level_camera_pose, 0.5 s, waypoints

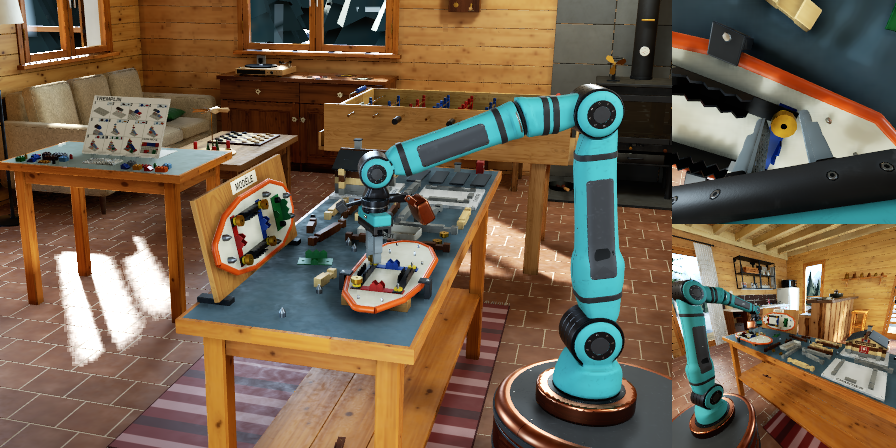R 97 671 1978, -1 100 0, -33 0 94, 34. Base. Camera 735, 0 28 96, 100 0 0
R524668744499600500467500594034 B500500500

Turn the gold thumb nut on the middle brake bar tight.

R524668744500600499461500592034
